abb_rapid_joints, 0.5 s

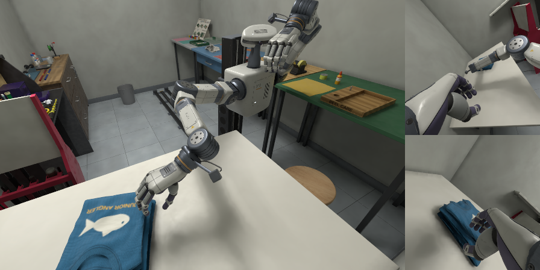R joints -25 112 12 63 55 -77 86, 429 -839 886, -5 -38 -92, -11 -92 38, 40, tips 14 19 124, 21 74 125, 4 75 125, -13 75 122, -28 77 109. L joints 148 -14 -101 53 -19 55 165, 370 -306 1143, 5 -25 -97, -13 96 -25, 22, tips 15 -28 124, 21 -66 125, 4 -65 125, -13 -67 121, -28 -68 109. Torso joints 430. Base. Camera 777 -917 1362, -66 48 -58, 61 79 -5
T_ROB_R: MoveAbsJ [-24.8,111.8,11.5,63.4,54.8,-76.6,86.1], vmax, fine, tool0;
T_ROB_R: g_MoveTo 40.4;
T_ROB_R: Set_thumb [14.5,19.2,124.0];
T_ROB_R: Set_index [20.9,74.4,125.0];
T_ROB_R: Set_middle [4.0,74.8,124.9];
T_ROB_R: Set_ring [-12.8,74.9,121.6];
T_ROB_R: Set_little [-28.1,76.8,109.4];
T_ROB_L: MoveAbsJ [147.9,-13.7,-100.5,52.7,-18.7,54.9,164.7], vmax, fine, tool0;
T_ROB_L: g_MoveTo 22.4;
T_ROB_L: Set_thumb [15.1,-28.1,124.3];
T_ROB_L: Set_index [21.2,-65.5,125.2];
T_ROB_L: Set_middle [4.4,-65.5,125.0];
T_ROB_L: Set_ring [-12.7,-66.5,121.3];
T_ROB_L: Set_little [-27.6,-68.0,109.4];
Set_torso [429.8];
Set_base [0.0,0.0,0.0];

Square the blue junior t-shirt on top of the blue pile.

T_ROB_R: MoveAbsJ [-8.6,106.0,6.1,75.1,49.5,-79.4,81.3], vmax, fine, tool0;
T_ROB_R: g_MoveTo 40.5;
T_ROB_R: Set_thumb [14.6,19.2,123.9];
T_ROB_R: Set_index [20.9,74.5,125.0];
T_ROB_R: Set_middle [4.0,74.9,124.9];
T_ROB_R: Set_ring [-12.6,75.5,121.7];
T_ROB_R: Set_little [-28.0,77.0,109.4];
T_ROB_L: MoveAbsJ [147.9,-13.7,-100.5,52.7,-18.8,55.0,164.8], vmax, fine, tool0;
T_ROB_L: g_MoveTo 22.9;
T_ROB_L: Set_thumb [15.2,-27.5,124.5];
T_ROB_L: Set_index [21.2,-66.1,125.6];
T_ROB_L: Set_ring [-12.6,-66.6,121.3];
T_ROB_L: Set_little [-27.5,-67.5,109.4];
